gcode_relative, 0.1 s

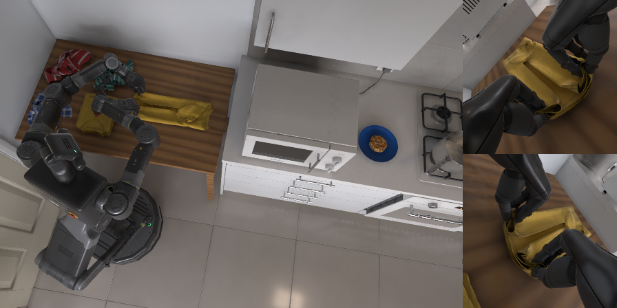R 520 93 823, 6 -4 -100, 80 -60 7, 0, tips 15 41 125, 22 54 126, 5 55 125, -13 47 122, -28 49 109. L 624 128 824, 0 -7 -100, -5 100 -7, 0, tips 16 -42 124, 22 -54 127, 5 -52 125, -12 -47 121, -27 -49 110. Base. Camera 31 -696 2441, 32 13 -94, 49 -87 5

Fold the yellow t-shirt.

T1 G91 G1 X-2.1 Y1.3 Z2.9 A-0.1 B0.1 C1.0 S0.0
T2 G91 G1 X-2.2 Y3.0 Z2.7 A-0.1 B0.1 C1.0 S0.0
